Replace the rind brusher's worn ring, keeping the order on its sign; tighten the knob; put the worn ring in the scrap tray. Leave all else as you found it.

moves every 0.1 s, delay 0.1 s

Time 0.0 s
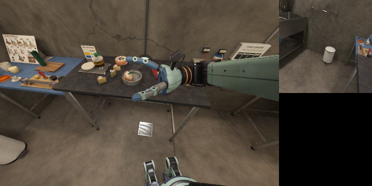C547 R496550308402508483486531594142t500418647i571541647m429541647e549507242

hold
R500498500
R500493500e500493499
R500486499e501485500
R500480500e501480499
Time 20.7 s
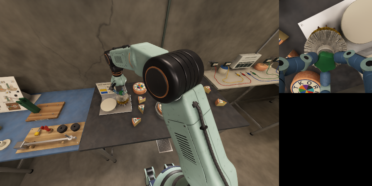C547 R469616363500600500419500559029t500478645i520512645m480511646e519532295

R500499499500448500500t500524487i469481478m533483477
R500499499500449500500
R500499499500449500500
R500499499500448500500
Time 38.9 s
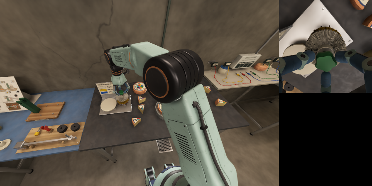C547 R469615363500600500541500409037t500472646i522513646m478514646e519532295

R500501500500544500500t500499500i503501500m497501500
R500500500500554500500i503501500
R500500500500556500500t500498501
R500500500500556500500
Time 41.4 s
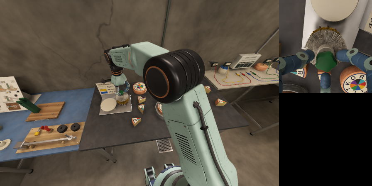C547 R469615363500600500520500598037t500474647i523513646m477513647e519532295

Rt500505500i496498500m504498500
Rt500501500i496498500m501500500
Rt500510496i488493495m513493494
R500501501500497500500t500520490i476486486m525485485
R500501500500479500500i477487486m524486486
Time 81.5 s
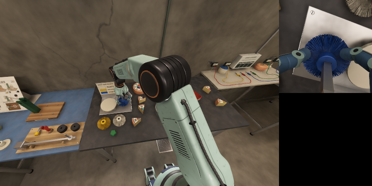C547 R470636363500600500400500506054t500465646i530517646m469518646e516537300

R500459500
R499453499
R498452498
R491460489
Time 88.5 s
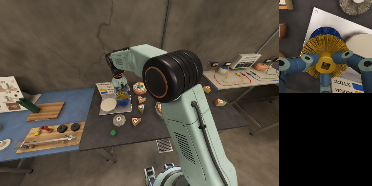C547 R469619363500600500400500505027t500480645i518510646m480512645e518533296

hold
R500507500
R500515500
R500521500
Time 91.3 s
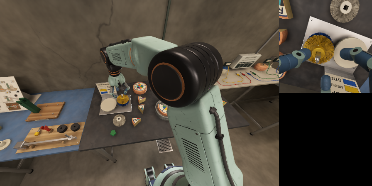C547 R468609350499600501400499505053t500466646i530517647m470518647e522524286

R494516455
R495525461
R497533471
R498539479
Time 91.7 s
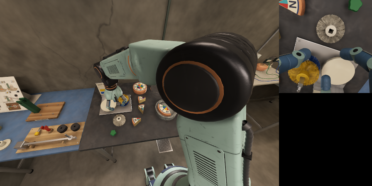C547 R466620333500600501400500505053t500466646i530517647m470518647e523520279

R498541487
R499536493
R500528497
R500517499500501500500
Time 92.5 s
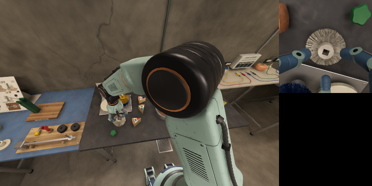C547 R465637329500600500400500506053t500466646i530517647m470518647e518524283

R500521499
R499524499t500505500i495497500m504497500
R499521500t500506500i495497500m505497500
R500512500t500506500i495497500m505497500
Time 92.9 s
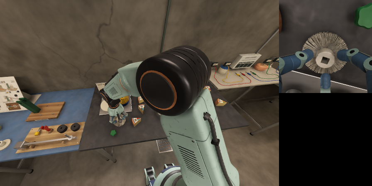C547 R465647329500600500400500506041t500471647i524514647m475515647e514528286

Rt500505500i495497500m505497500
Rt500506500i495497500m505497500
Rt500506500i495497500m505497500
Rt500501499i498499499m501499499
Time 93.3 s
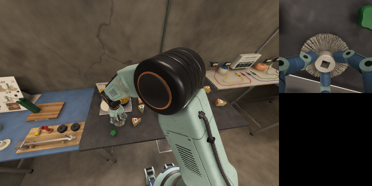C547 R465647329500600500400500506031t500477647i520512648m479512647e514528286

Rt500511495i485491492m514492493
Rt500521489i473484482m527485483
Rt500528484i466480474m535480475
Ri467481475
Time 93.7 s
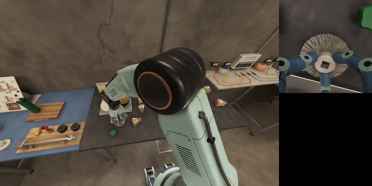C547 R465647329500600500400500506027t500478646i518510646m481511646e514528286

Rm533481476
hold
hold
R500488500
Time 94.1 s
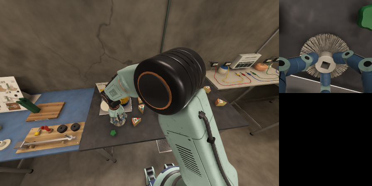C547 R465647329500600500400500506027t500479646i518511646m481511646e514528286

R500475500
R500460501
R500451503
R501447507500499500500
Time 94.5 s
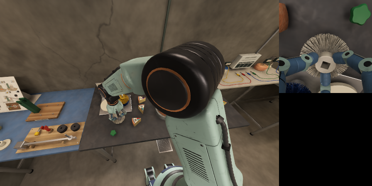C547 R465631329500600500400500506027t500479646i518511646m481511646e520522281

R501448512
R502451522
R504458532
R505471543
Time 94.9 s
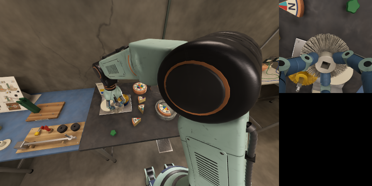C547 R466610338499600500400499505027t500479646i518511646m481511646e524520280

R506483550
R506496551500499499500
R506505548
R504514531
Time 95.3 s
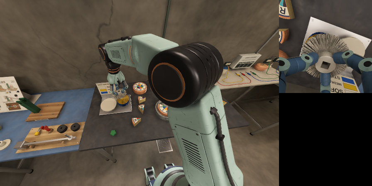C547 R468606357500600499400500505027t500479646i518511646m481511646e521526289

R502518514
R501512503
Rm534482476
hold
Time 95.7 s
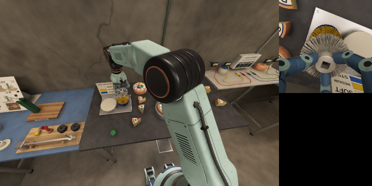C547 R469612363500600500400500505027t500479646i518511646m481511646e519532295

hold
R499506499
R500511499
R500514500
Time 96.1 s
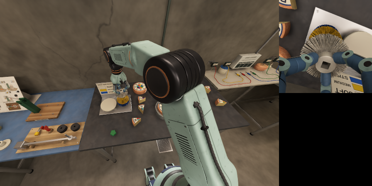C547 R469613363500600500400500505027t500479645i518511646m481512646e519532295

R500514500
R500513500
R500513500
R500513500
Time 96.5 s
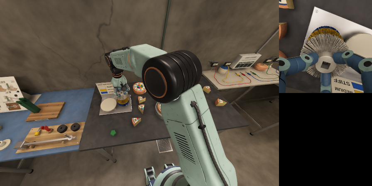C547 R469620363500600500400500505027t500479645i518511646m481512646e518533296

R500511500
R500506500
hold
R500501500
hold
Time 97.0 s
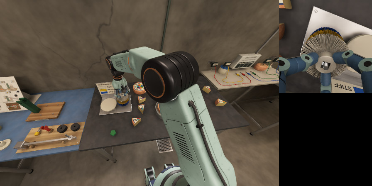C547 R469623363500600500400500505027t500479646i518511646m481512646e517534297

Rt500520490i473486483m527485483
Rt500507497i490495496m510494496
R500500500t500499500i501500500m499500500
Rt500497500i503501500m498502500
Rt500495500i504502500m496502500
Rt500488500i511506500m490506500
Ri510506500
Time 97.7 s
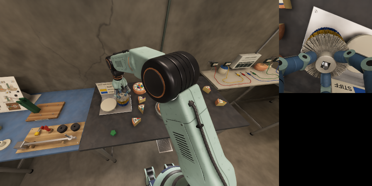C547 R469623363500600500400500505035t500474646i522512646m478513646e518534297

Rt500493500i507504500m494503500
hold
R500497500
R500488500t500500501
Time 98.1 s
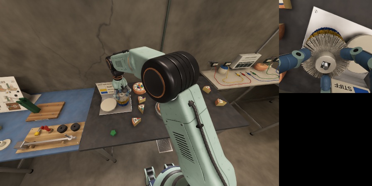C547 R469622363500600500400500505053t500465646i530517646m470517646e518534297

R500477498500499500500
R498467490500494500500
R496465479500486500500
R493479464500477500500
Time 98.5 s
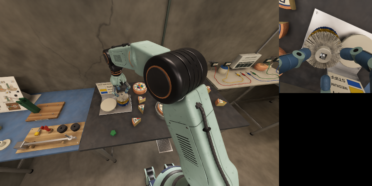C547 R468610359500600500400500495053t500465647i530517646m470517646e520529291

R491495451500470500500
R491503446500467500500
R491504447499466500500
R491506448499466500500
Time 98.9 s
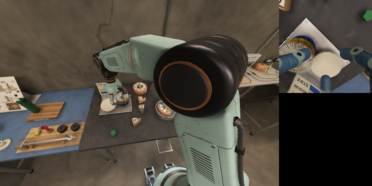C547 R465610337500600501414500449053t500465647i530517646m470517646e523520279

R490509449499465500500
R491514451499463500500
R492521456500462500500
R494530464500462500500
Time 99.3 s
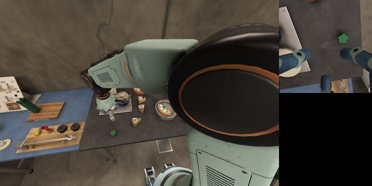C547 R461616315500600501454501411053t500465647i530517646m470517646e525516271

R495537473499463500500
R497541482499466500500
R498539490500471500500
R500532495500478500500
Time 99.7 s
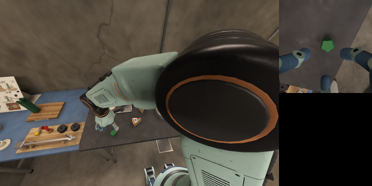C547 R459633307500600500503500400053t500465647i530517646m470517646e519519272

R500522498500486500500
R500511500500494501500
hold
R501500500500500500500
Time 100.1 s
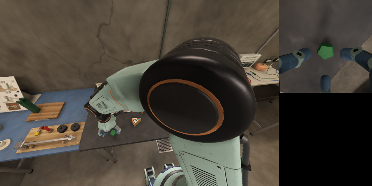C547 R459639306500600500516500401053t500465647i530517646m470517646e517520274

hold
R500502500t500506500i496498500m504498500
R500511500
R500521500t500506500i496498500m504498500
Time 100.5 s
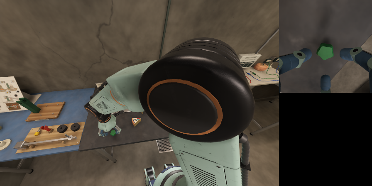C547 R459641306500600500516500401047t500470647i528516646m472516646e516521275

R500524500500499500500t500506500i496498500m504498500
R500520500t500506500i496498500m504498500
R500511500t500506500i496498500m504498500
Rt500506500i496498500m504497500
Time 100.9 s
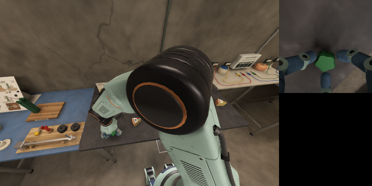C547 R459649306500600500517500402037t500476647i524514646m476514646e512524277

Rt500506500i496498500m504497500
Rt500501499i496497500m500499500
Rt500507496i491494496m509495496
Rt500518491i479487488m522487488
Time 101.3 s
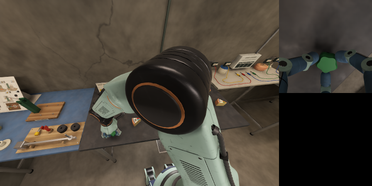C547 R459649306500600500517500402033t500478647i522513647m477513647e512524277

Rt500525486i471483480m531483480
Rt500520490i476486486m525486486
hold
hold
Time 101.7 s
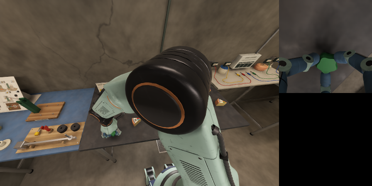C547 R459649306500600500517500402029t500481646i520512646m479512646e512524277

R500490500m525486486
R500478500500499500500
R500465501500498500500
R500456503500497500500
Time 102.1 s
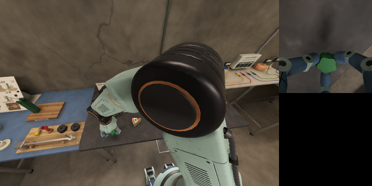C547 R459640306500600500519500402029t500481646i520512646m479512646e516521274

R501452507500496500500
R502452513500496500500t500521489i473485484m528484483
R504456522500496500500t500524487i471483481m531483480
R505461530499496500500t500526485i468482477m534481476
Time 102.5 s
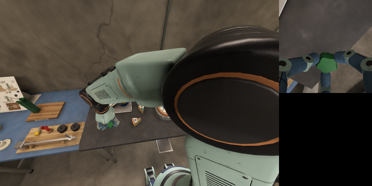C547 R460622311500600501524501403029t500481646i520512646m479512646e523517271

R506468538499496499500
R507477544500495499500
R508485548501495500500
R509491550501496500500
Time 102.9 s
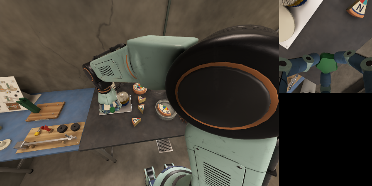C547 R463609328500600500530500405028t500481646i520512646m479512646e525517274

R509494550500496500500
R509496551500496500500
R508498550501496500500
R508500548501496500500
